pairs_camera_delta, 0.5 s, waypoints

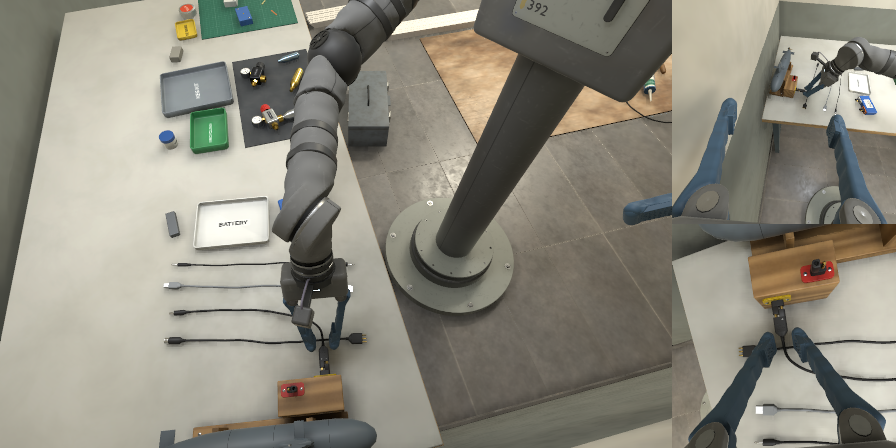R -24 201 651, 6 83 55, -100 9 -2, 23. L 337 43 357, -80 50 34, -24 -79 57, 124. Camera 713, -3 -48 -88

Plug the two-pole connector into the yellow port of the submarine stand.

R: position x=+0 y=-1 z=+1 rotation rx=+0.1 ry=+0.1 rz=-0.2 grip=-23 | L: position x=+0 y=+0 z=+0 rotation rx=+0.0 ry=+0.0 rz=-0.1
